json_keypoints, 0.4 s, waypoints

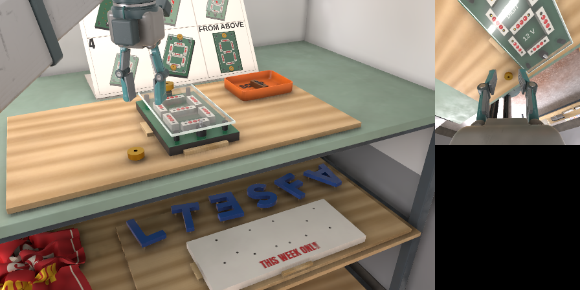R 505 537 105, 0 0 -100, 76 -65 0, 43. Base. Camera 359 -74 347, 36 80 -48, 91 -42 -1
{"arm": {"points": [504.6, 536.9, 225.4, 481.3, 558.1, 105.4, 528.9, 516.8, 105.4]}, "base": [0.0, 0.0, 0.000]}

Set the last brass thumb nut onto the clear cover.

{"arm": {"points": [478.2, 491.5, 201.0, 446.9, 489.8, 81.0, 509.9, 493.9, 81.1]}, "base": [-0.2, 0.0, 0.000]}
